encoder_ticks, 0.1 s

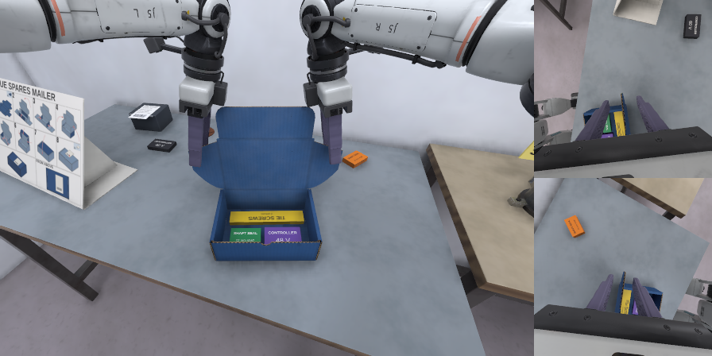R joints 110 10 -107 55 -75 100 -50, 570 -148 996, -3 -22 -97, -100 -3 4, 45. L joints 117 7 -124 55 -60 93 -52, 568 151 998, -4 22 -97, 100 0 -4, 63. Torso joints 314. Base. Head 0 42. Camera 154 0 1290, 74 0 -67, 0 -100 0
3297,2165,829,2676,1194,3190,1474,45,3383,2130,636,2677,1370,3107,1453,63,314,0,0,2048,2047,2526

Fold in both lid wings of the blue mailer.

3297,2165,829,2676,1194,3190,1474,5,3382,2129,636,2677,1369,3108,1453,23,314,0,0,2048,2046,2526
